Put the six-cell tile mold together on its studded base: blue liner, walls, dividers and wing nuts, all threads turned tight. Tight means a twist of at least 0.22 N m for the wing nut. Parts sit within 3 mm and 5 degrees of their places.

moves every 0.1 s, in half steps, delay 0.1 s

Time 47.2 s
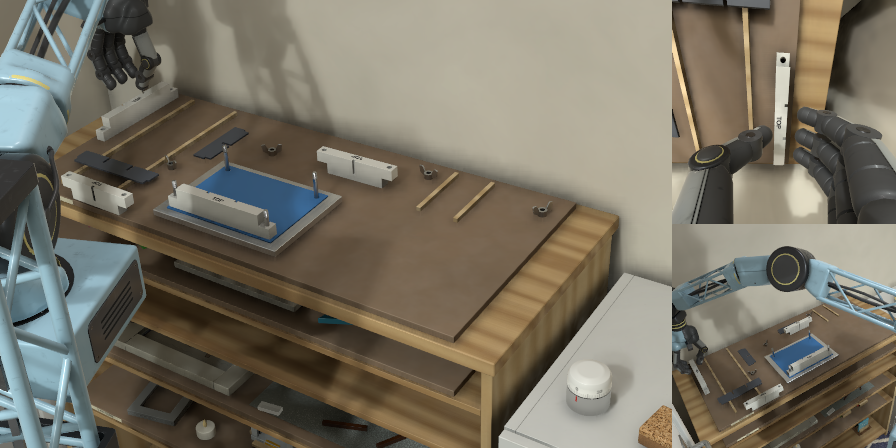C533 R388728746496600503418495558029t500473676i530525678m500525678r470525678e407627634

R506538498
R506546498
R504540499
R501532499
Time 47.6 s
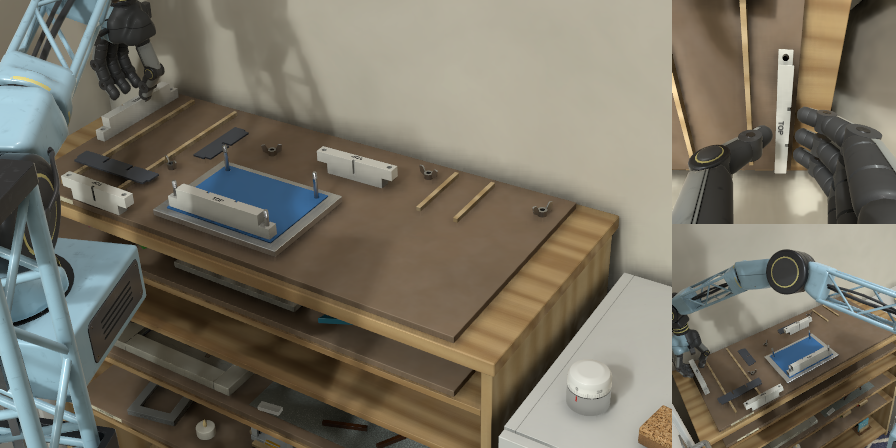C533 R389734746496600503418495557029t500473676i530525678m500525678r470525678e408630635

R501528499e508518503
R500518500
hold
hold
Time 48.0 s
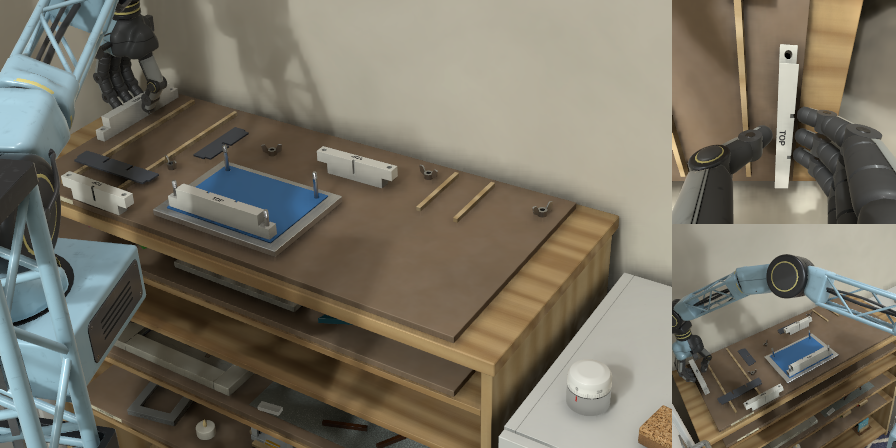C533 R389740746496600503418495557029t500473676i530525678m500525678r470525678e409633636

Rt500502500i500499500m500499500r500499500
Rt500505500i500495500m500496500r500496500
Rt500506500i500492500m500492500r500492500
Rt500506500i500495500m500495500r500495500
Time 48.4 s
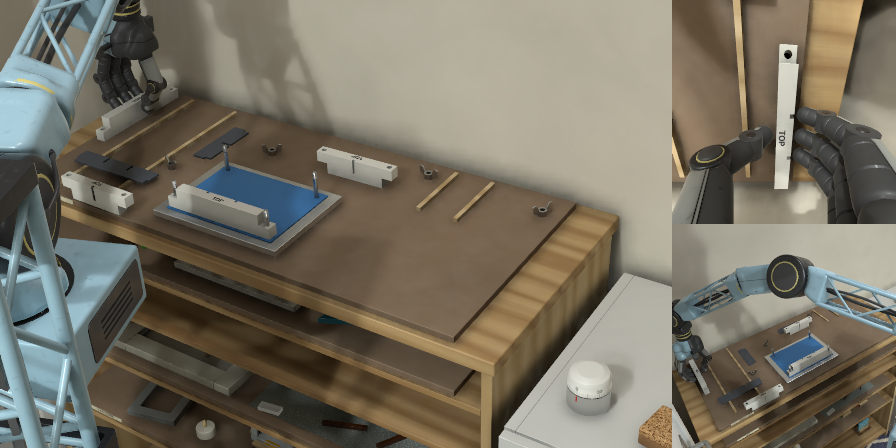C533 R389740746496600503418495557026t500474676i530524678m500524678r470524678e409633636

Rt500506500i500495500m500495500r500495500
Rt500502499i500499500m500499500r500499500
Rt500509496i500495498m500496498r500495498
Rt500515493i500492497m500492497r500492497
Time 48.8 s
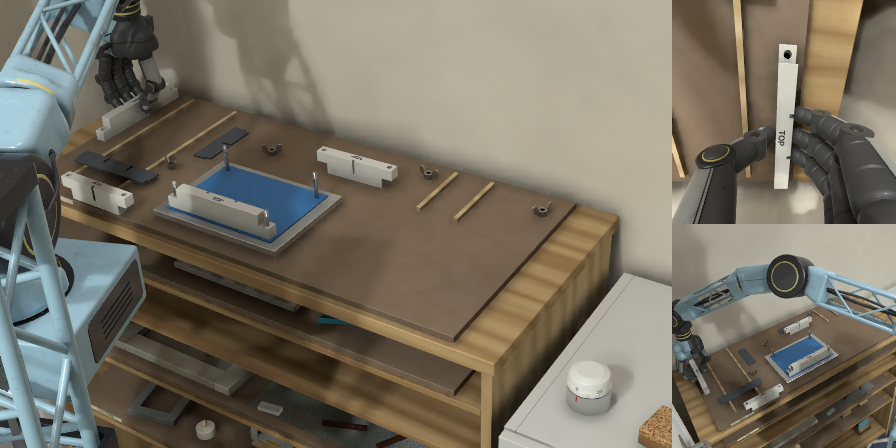C533 R389740746496600503418495557017t500478676i530519679m500519678r470519678e409633636

Rt500519491i500490496m500490496r500490496
hold
Rt500518493
Rt500517493i500490496
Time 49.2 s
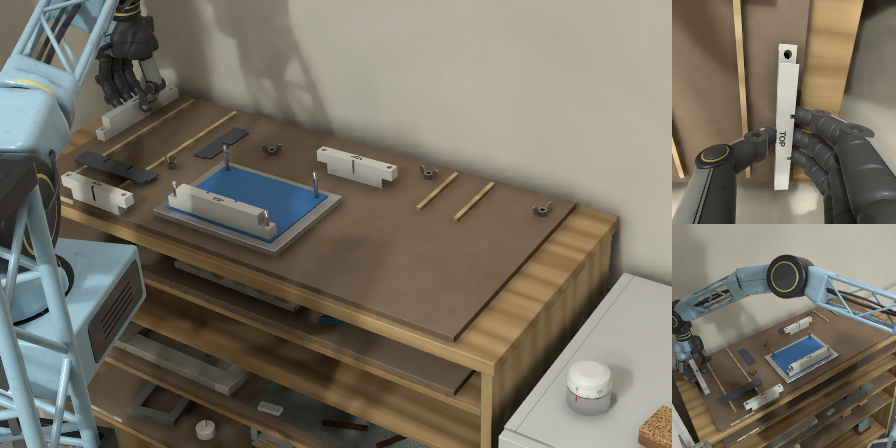C533 R389740746496600503418495557014t500480675i530518678m500518678r470518678e409633636

hold
R501496499
R501472499
R501440499
